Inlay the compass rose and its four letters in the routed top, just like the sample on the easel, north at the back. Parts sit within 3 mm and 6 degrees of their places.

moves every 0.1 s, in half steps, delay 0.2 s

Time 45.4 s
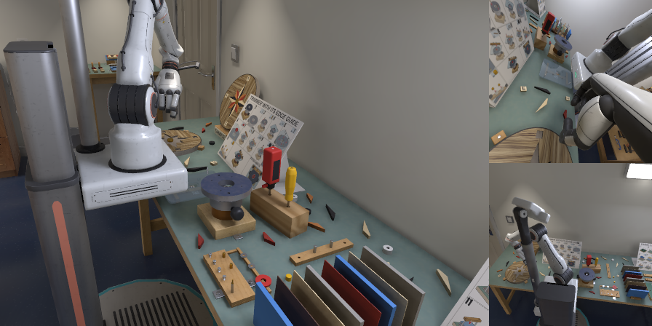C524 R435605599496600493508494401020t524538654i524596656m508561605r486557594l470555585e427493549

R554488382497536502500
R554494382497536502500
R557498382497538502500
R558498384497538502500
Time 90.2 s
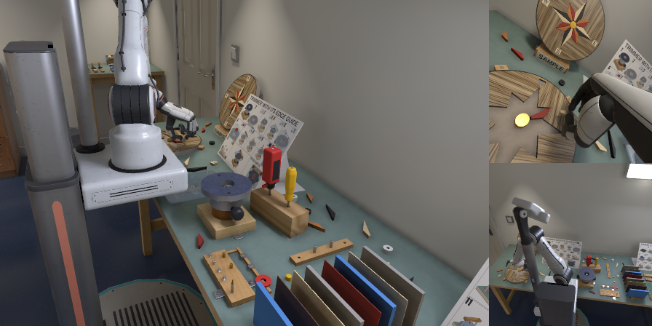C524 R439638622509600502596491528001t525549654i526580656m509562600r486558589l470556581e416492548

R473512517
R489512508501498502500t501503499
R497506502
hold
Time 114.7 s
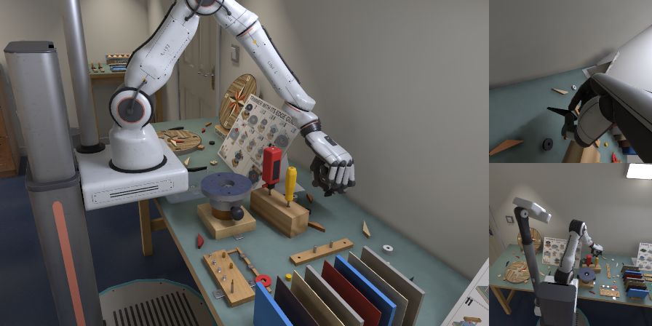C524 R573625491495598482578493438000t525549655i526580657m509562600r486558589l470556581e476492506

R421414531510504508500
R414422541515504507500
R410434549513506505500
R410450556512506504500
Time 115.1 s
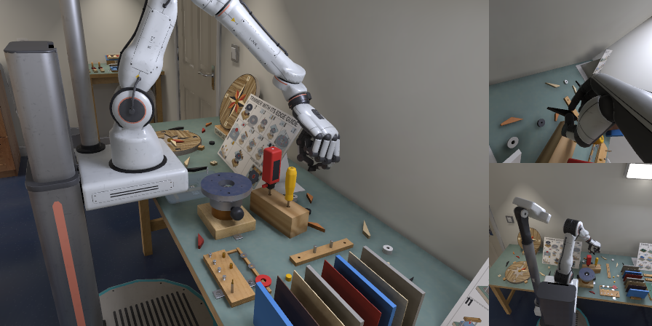C524 R558606497490599487576499435000t525549655i526580657m509562600r486558589l470556581e458483505

R410464563511506505500
R413482571508506501500
R416498579507508500500
R416514583508508497500
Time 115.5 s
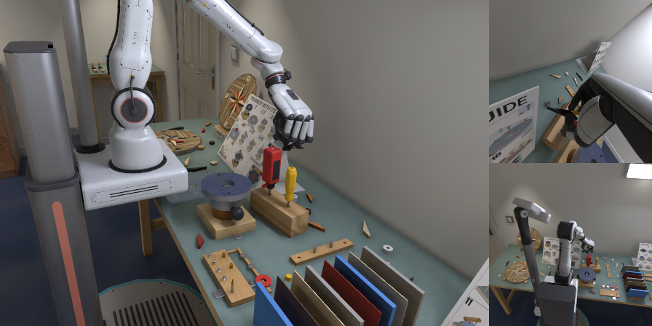C524 R539597510489599495573505432000t525549655i526580657m509562600r486558589l470556581e438477502

R418522589507508495500
R418526589507508495500
R419528593507510495500
R421530592505510497500
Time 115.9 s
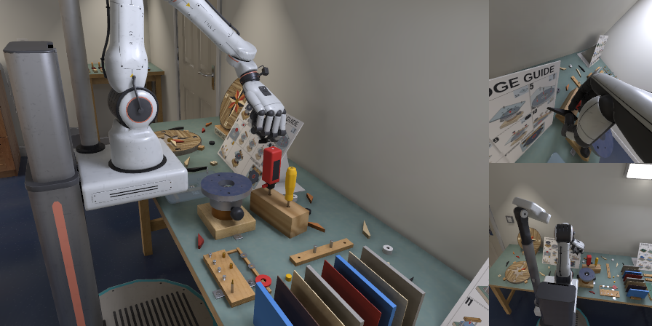C524 R522600529494600499570504428000t525549655i526580657m509562600r486558589l470556581e430477500

R422530591504510499500
R422530591503508500500
R421530592501508502500
R422532594500508503500
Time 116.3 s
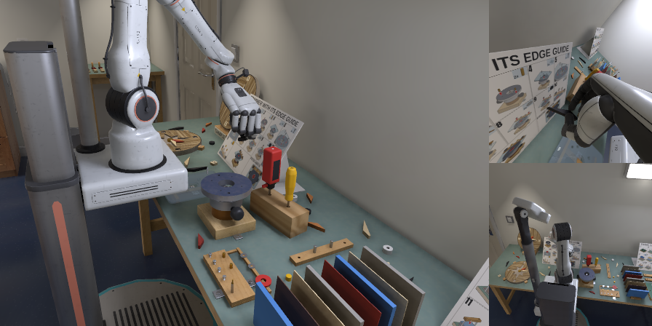C524 R505606549498600501564502423000t525549655i526580657m509562600r486558589l470556581e432477505

R422532591499508506500
R423534593499506506500
R423534593500506503500
R424534594501508502500
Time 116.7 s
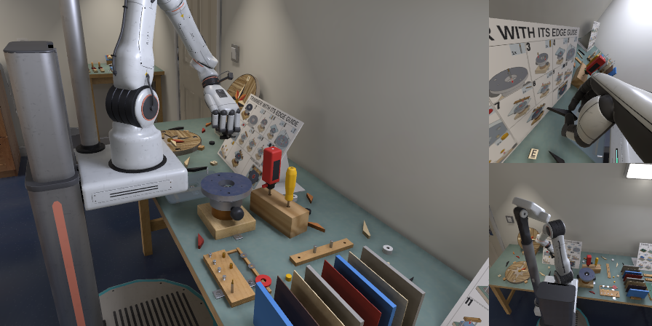C524 R487613569498600499559501420000t525549655i526580657m509562600r486558589l470556581e436480519

R424532594500508500500
R428532592500508500500
R424534594501508502500
R427534595500510500500
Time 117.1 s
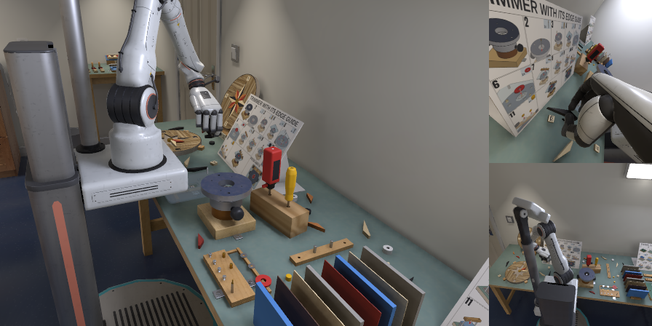C524 R471620589499600497555498416000t525549655i526580657m509562600r486558589l470556581e435486538

R426534596500510500500
R427534595500510500500
R429534594500510500500
R432534591499510498500
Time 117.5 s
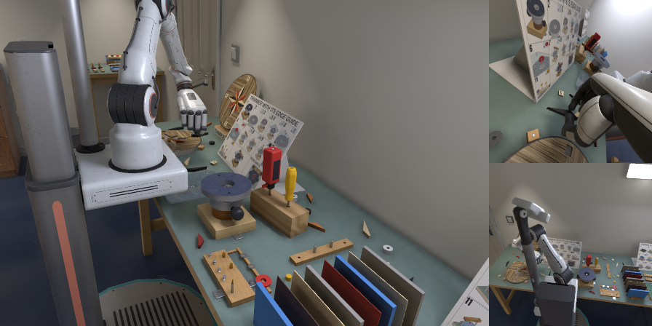C524 R455627610499600495548496412000t525549655i526580657m509562600r486558589l470556581e431499557

R436534586500510497500
R442532575502510499500
R450528564502510499500
R462524551502510499500
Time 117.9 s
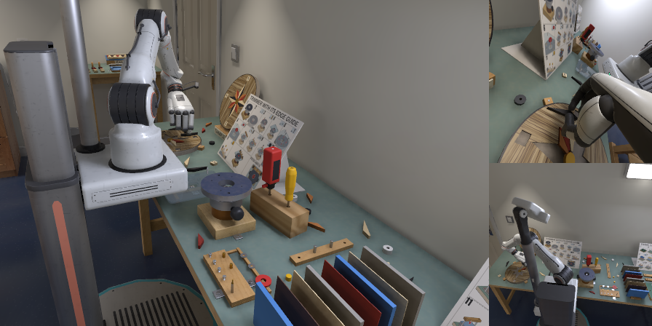C524 R440634629501600492541492409000t525549655i526580657m509562600r486558589l470556581e425517572

R470520538503508498500
R481516525503504498500
R489510515504502499500
R495504506503502500500
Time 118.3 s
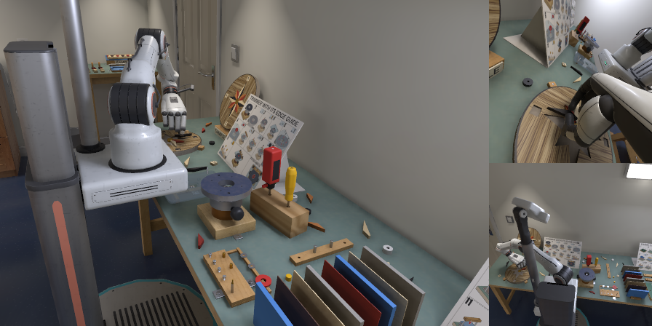C524 R432639639502600491534491407000t525549655i526580657m509562600r486558589l470556581e421532580

hold
hold
hold
hold
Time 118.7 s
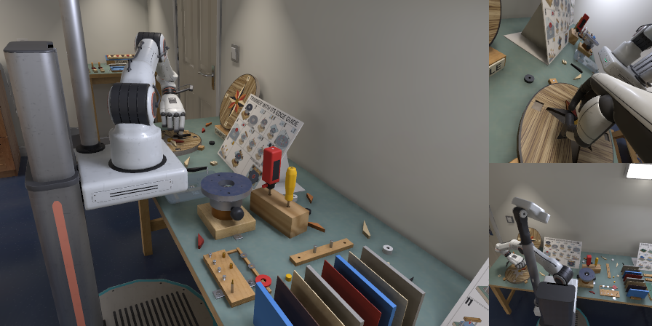C524 R431640641502600492533492406000t525549655i526580657m509562600r486558589l470556581e421536582

R502498499
R503498498
hold
hold
hold
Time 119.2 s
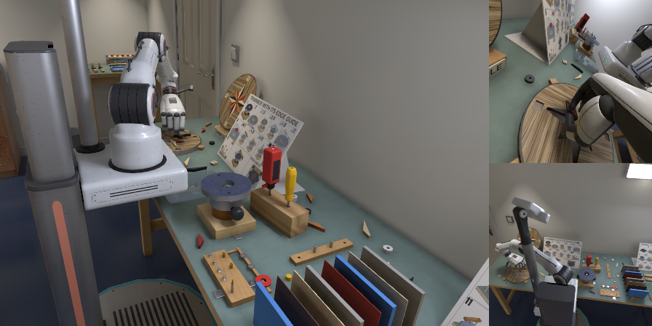C524 R431640641502600492533492406000t525549655i526580657m509562600r486558589l470556581e421535581

R499500496503500498500
R497504495507502495500
R497506495505502494500
R499506498
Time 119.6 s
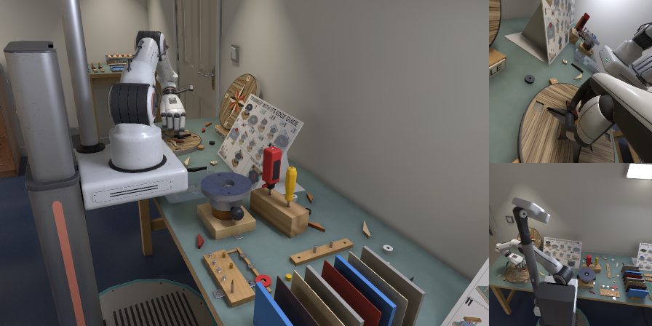C524 R431641641503600494533493406000t525549655i526580657m509562600r486558589l470556581e421535581

R500506497
R499502496
R498500494
R498498494
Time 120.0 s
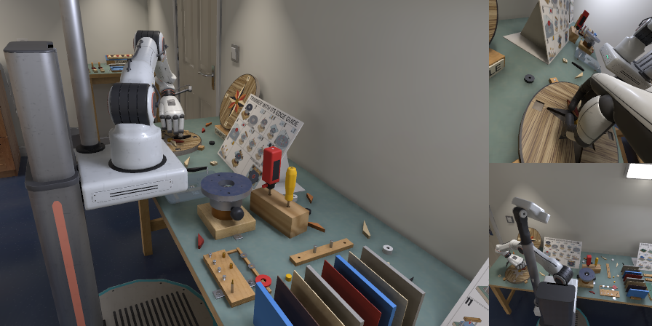C524 R431642640505600495532494406000t525549655i526580657m509562600r486558589l470556581e420534581

R498500494
R499502496
R500504497
R502504499
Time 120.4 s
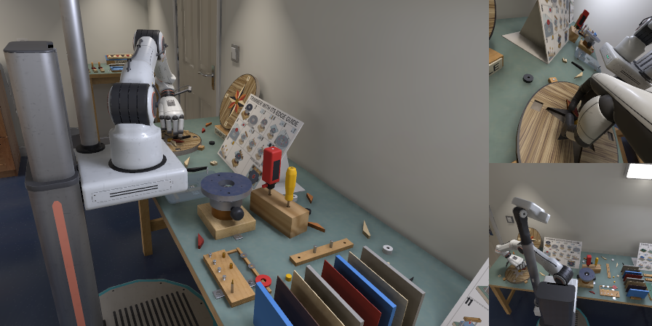C524 R431643640505600495532494406000t525549655i526580657m509562600r486558589l470556581e420533581

R502502499
hold
hold
Ri500499500m500500499l500501499
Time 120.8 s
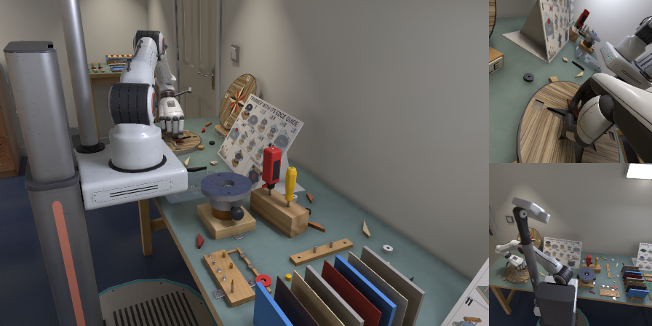C524 R431644640505600495532494406000t525549655i526580657m509562600r486558589l470556581e420534581

Rt500501500i500499500l500500499
Rt500499500i500501500m500500501l500499500
Rt500498500i500502500m500500501l500499501
R500498497500498500500t500497500i500503500
Rt500494500i499508500m500500502r500500502l501500502
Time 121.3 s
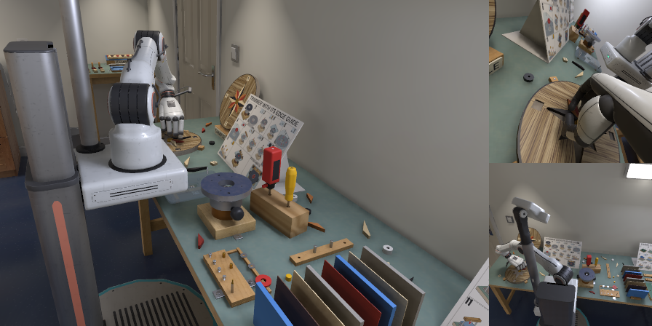C524 R431644640505600495532494406000t525549655i526580657m509562600r486558589l469556580e420534581

R500494497i499508500m500500503r500500503l501500503
R500486497t500498500m500500503r500500503
R500470497m500500503r500500503l500500502
R502456496r500499502
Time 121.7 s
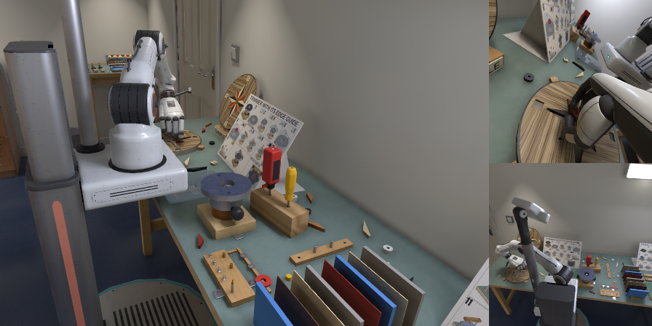C524 R431643640505600495533494406010t525544655i525588657m509562602r486558591l470555582e420534581

R506438491500502500500
R511426485
R520412473
R531406461499502498500
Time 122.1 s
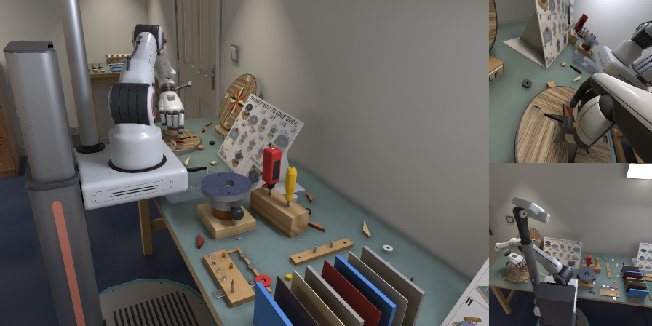C524 R431635639505600496533494406011t524544655i525590657m509561605r486557594l469555584e420528578

R544404445
R553408433498502497500
R560416426498504497500
R563426419498504497500
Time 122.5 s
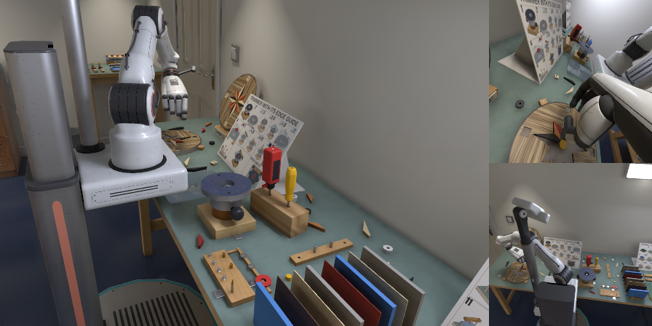C524 R438615631505600497532495405011t524544655i525590657m509561605r486557594l469555584e423511569

R572434411498504497500
R573444410498504497500
R576452406497506495500
R579460403
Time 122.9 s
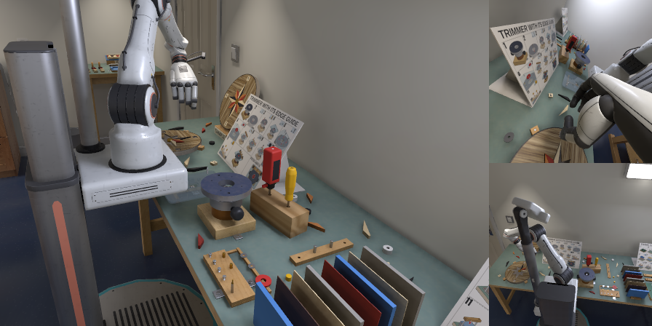C524 R452599615507600498530496405011t524544655i525590657m509561605r486557594l469555584e429495552

R579470403495504496500
R578476402497506495500
R580482398497506495500
R579488401497504495500
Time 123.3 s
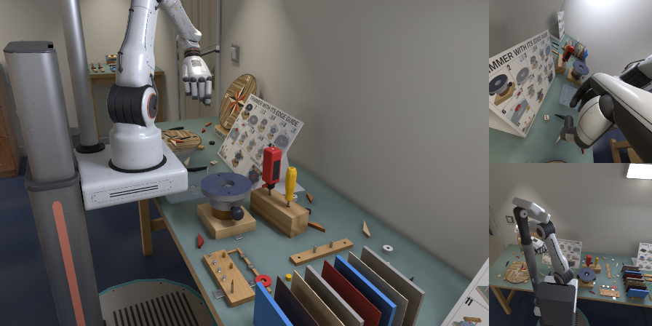C524 R469590595508600497527495404011t525544655i525590657m509561605r486557594l469555584e433485535

R583494398497504495500
R581498399497506495500
R583500398
R583500398498504497500
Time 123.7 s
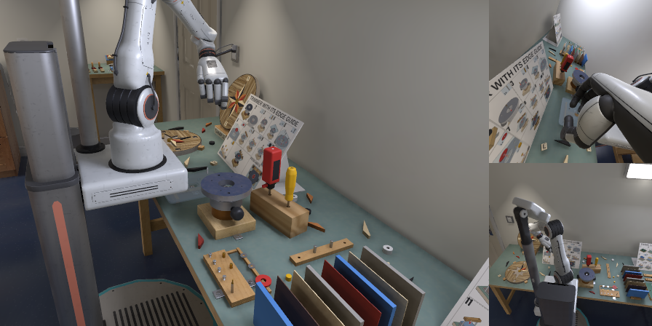C524 R486588574510599497524495403011t525544655i525590657m509561605r486557594l469555584e435480520

R583498398498504494500
R583498398498506494500
R581498399
R583500398497504495500
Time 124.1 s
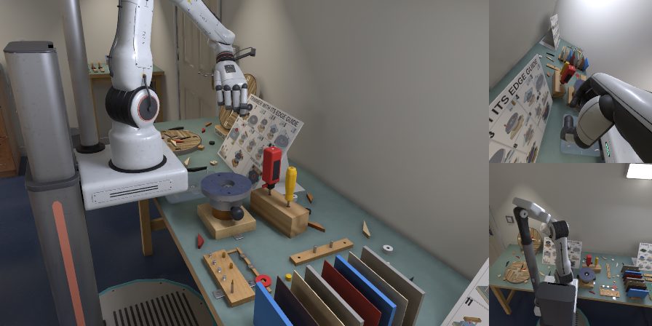C524 R504588553511599497521495402011t525544655i525590657m509561605r486557594l469555584e434478510

R581500399497504495500
R580500398497506495500
R581498399
R579498401498504494500
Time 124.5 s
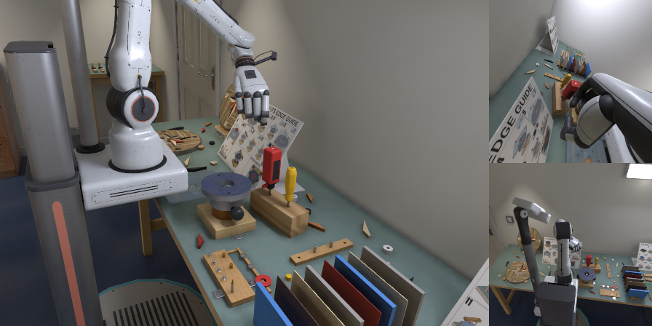C524 R522588532513599496518494402011t525544655i525590657m509561605r486557594l469555584e435477506

R581498399498504494500
R581500399497504495500
R582502401495506493500
R582506401
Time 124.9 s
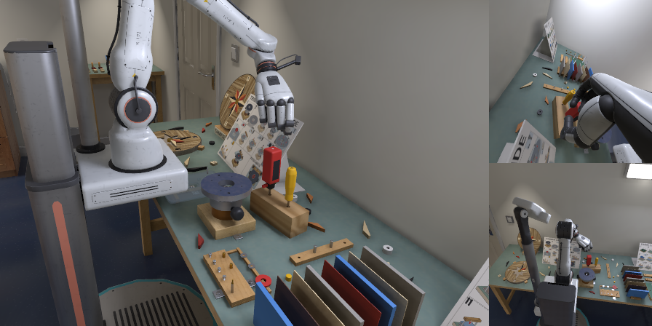C524 R539587510514599496515494401011t525544655i525590657m509561605r486557594l469555584e439478504

R581512399498504494500
R579518401498504494500
R578526402497504495500
R579532403497504495500
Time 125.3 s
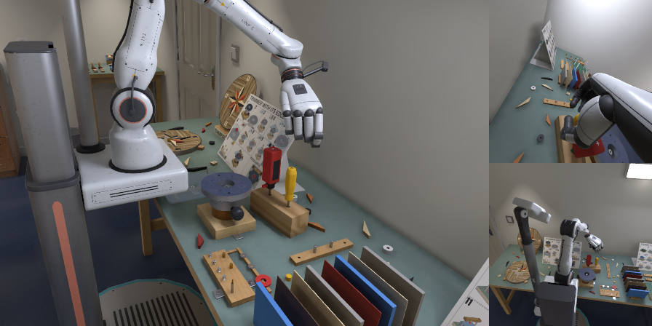C524 R557589489516599495511494401011t525544655i525590657m509561605r486557594l469555584e449480503

R578540406498504494500
R573548410498504494500
R570556412498504494500
R568564416497504495500
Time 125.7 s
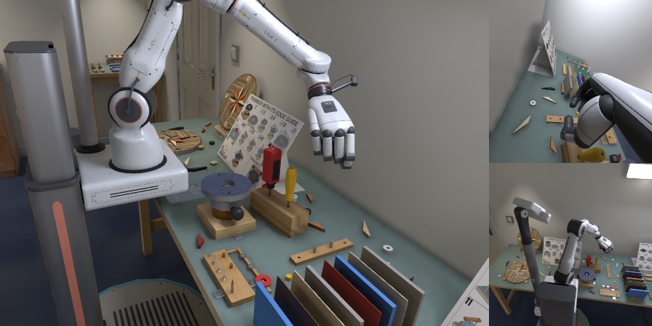C524 R574596469518598495508493401011t525544655i525590657m509561605r486557594l469555584e465485500

R564574421497504495500
R560586426498504494500
R550592436
R541596447
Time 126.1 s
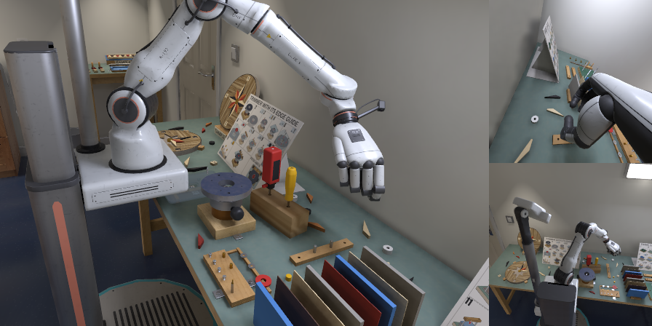C524 R589609451519598494505493400011t525544655i525590657m509561605r486557594l469555584e482496494

R530590462497502495500
R519582475
R510566486
R504554492
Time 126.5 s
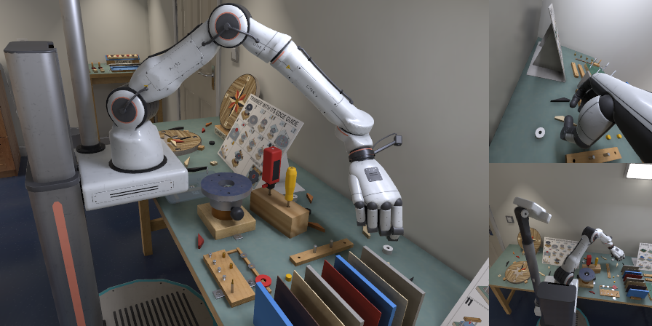C524 R599629439520598493504492400011t525544655i525590657m509561605r486557594l469555584e496511488

R502538499
R500522500
R498510501
hold
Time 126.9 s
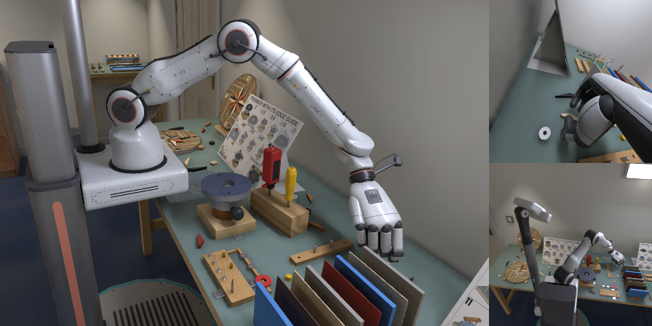C524 R601641437521597492503492400011t525544655i525590657m509561605r486557594l469555584e501518486

hold
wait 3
R496496501
R495496503
R497496502
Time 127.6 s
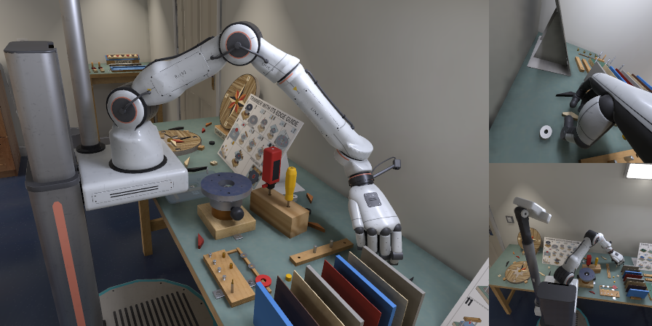C524 R601643437521597492503491400011t525544655i525590657m509561605r486557594l469555584e501519486

hold
hold
R491506487
R484516477503500500500
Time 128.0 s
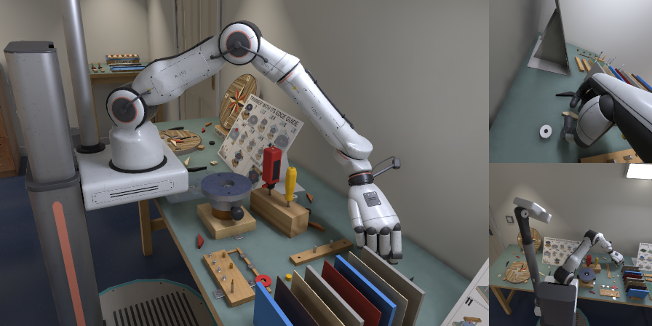C524 R600643437521597492503491400011t525544655i525590657m509561605r486557594l469555584e501519486

R486520480
R493516493
R497514500
R497510500
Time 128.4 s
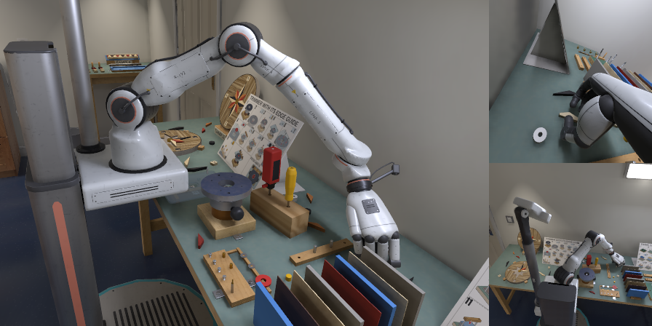C524 R599646433521598493503493400011t525544655i525590657m509561605r486557594l469555584e501520484

hold
hold
hold
Rt500505500i500494500
hold
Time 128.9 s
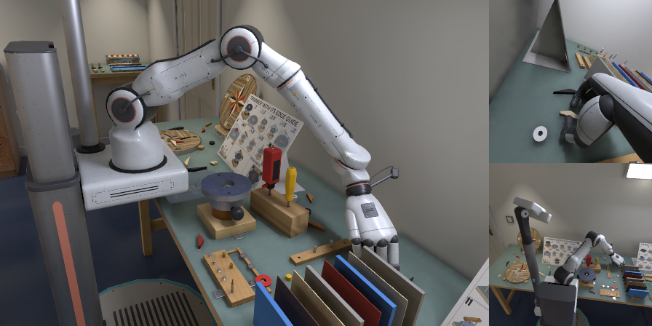C524 R598648433521598493503492400011t525544655i525590657m509561605r486557594l469555584e502521484

Ri501494500
Rt500502500i501494500
Rt500502500i501494500
Rt500503500i501494500
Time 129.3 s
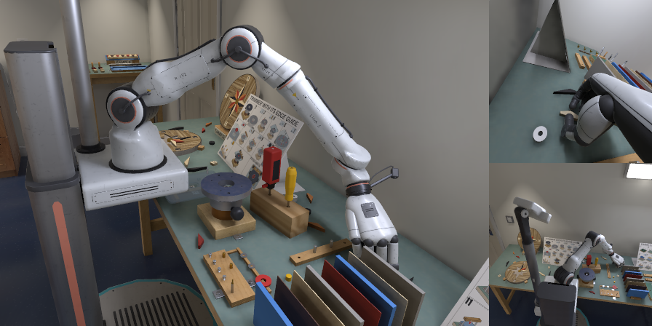C524 R598648433521598493503492400003t525548655i526584657m509561605r486557594l469555584e502521484

Rt500499500i500499499
Rt500502498i500497497m500500499r500500499l501500499
Ri500497498m500500496r500500496l501501497
Rt500504499m500500495r500500496l501501496
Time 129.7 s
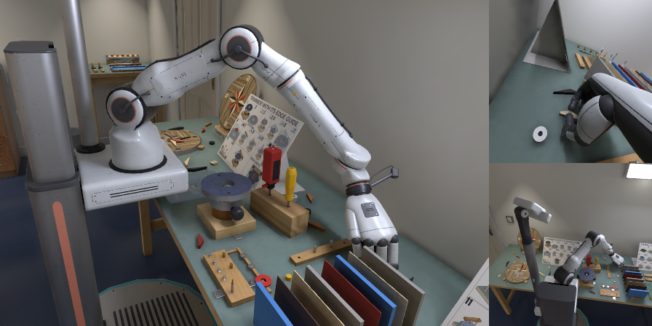C524 R598648433521598493503492400001t525549655i526580657m509561605r486557594l469555584e502521484

Rt500503499m500500495r500500496l501501496
Rm500500496r500501497l500501497
Rr500501497
R498496501
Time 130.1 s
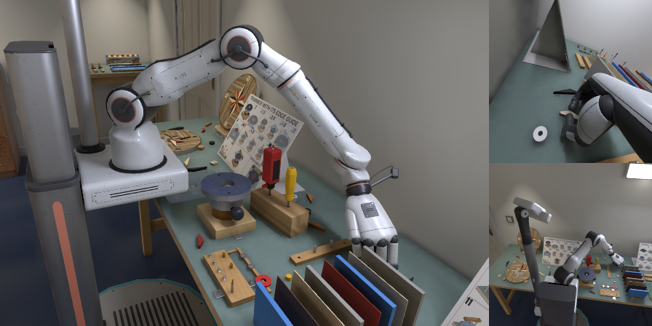C524 R598648433521598493503492400001t524549655i526580657m509562599r486557589l470556580e502521484

R498492501
R497484502
R496476501
R496466501
R495458503
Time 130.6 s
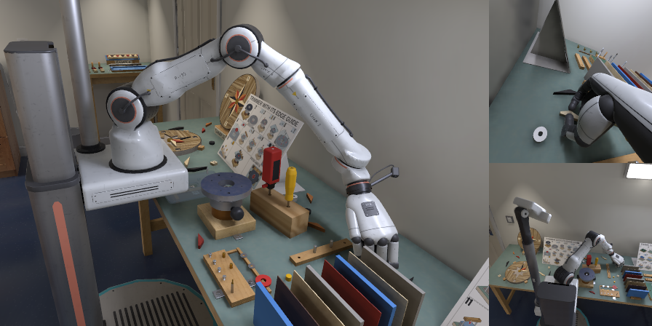C524 R598647433521598493503492400001t524549655i526580657m509562598r486558587l469557578e502520484

R493444507
R486432512
R478420520
R470410531
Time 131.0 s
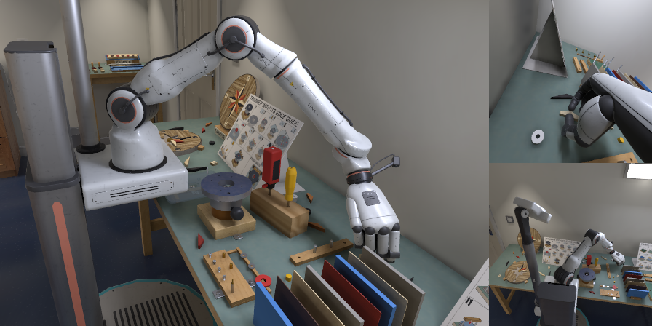C524 R598638434521597493503492400001t524549655i526580657m509562597r486558587l469557578e498515485

R459406543500498500500
R450406554
R440412561500498503500
R436418569500496503500
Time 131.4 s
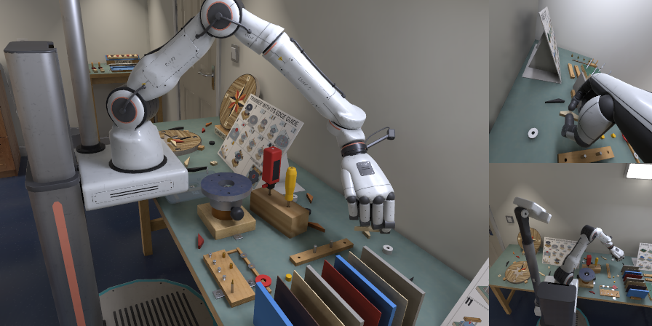C524 R592620440522597493504492400001t524549655i526580657m509562597r486558587l469557578e488502489

R430428574501496502500
R426434579
R424444580502496503500
R422450584
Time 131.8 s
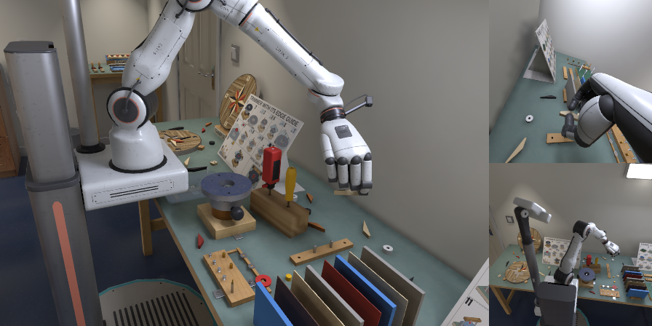C524 R578602455522597493506491401001t524549655i526580657m509562597r486558587l469557578e470488496

R419458586501496502500
R415462589501496502500
R417470587502496503500
R418478589502496503500
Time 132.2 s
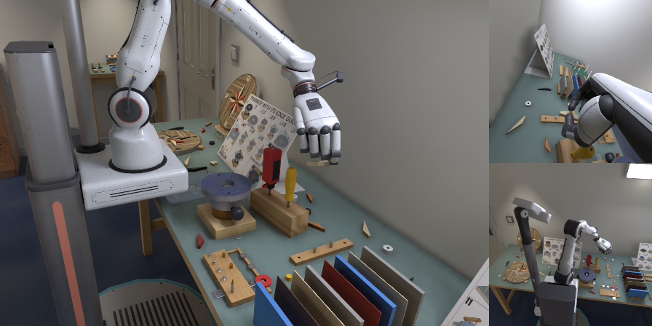C524 R562591473523597494509491401001t524549655i526580657m509562597r486558587l469557578e451480500

R415484591502496503500
R415488591502496503500
R417494590502496503500
R416498593502496503500
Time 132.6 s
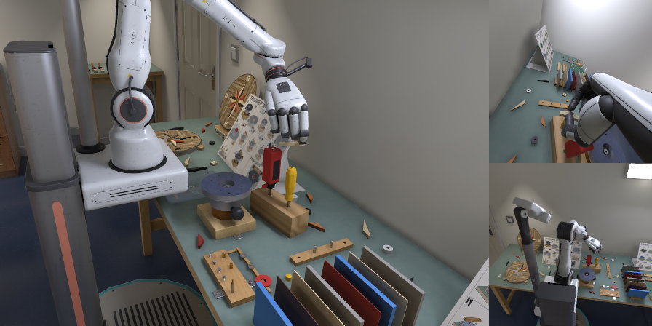C524 R543586492523597494512491401001t524549655i526580657m509562597r486558587l469557578e434477501

R415500591502496503500
R415500591502496503500
R417502590503496505500
R418502592503496505500
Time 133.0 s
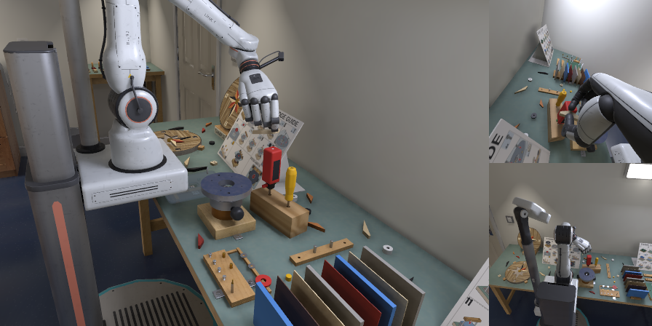C524 R525585511523597494514491401001t524549655i526580657m509562597r486558587l469557578e426476498

R416502593502494503500
R416500593502494503500
R415500591
R417500590503496505500
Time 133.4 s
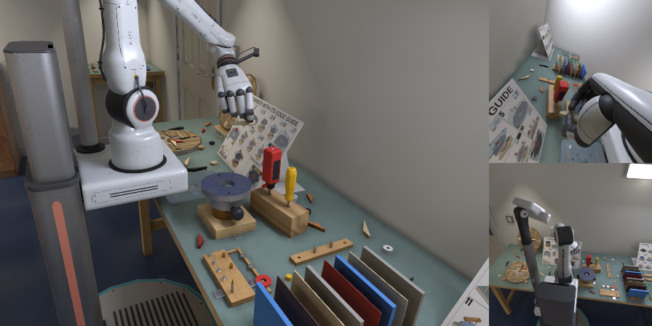C524 R507585531523597495517490402001t524549655i526580657m509562597r486558587l469557578e425476496

R417502590503494505500
R415502594
R418500592504496502500
R416500593502496503500
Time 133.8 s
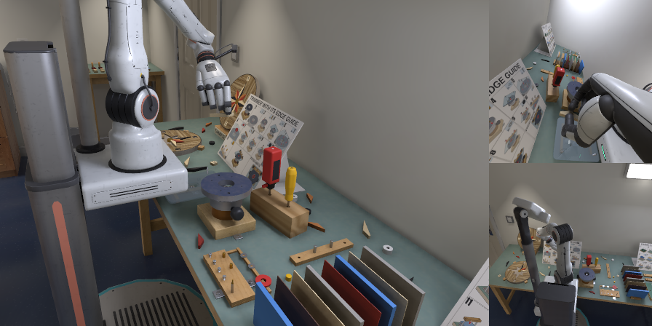C524 R488585551523597495520491403001t524549655i526580657m509562597r486558587l469557578e428476502

R415504591502494503500
R417508590
R415512591504496502500
R416518593502494503500
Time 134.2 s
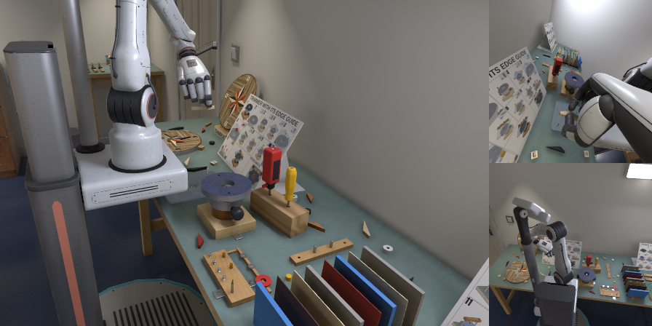C524 R470585570523597496523490403001t524549655i526580657m509562597r486558587l469557578e429478514

R417524590
R417530587504496502500
R419538586504494502500
R422544584
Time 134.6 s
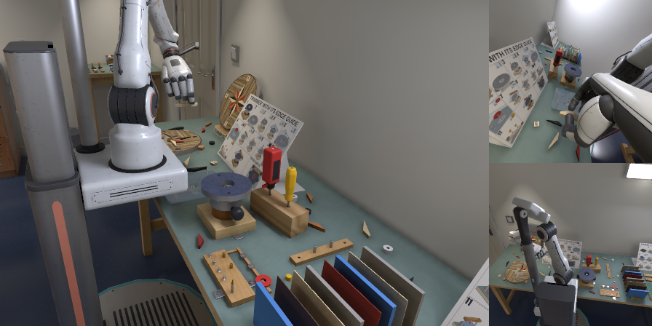C524 R452589590523597496525490404001t524549655i526580657m509562597r486558587l469557578e426483531

R424554583503496505500
R426562579505496504500
R431570575504494502500
R433580571
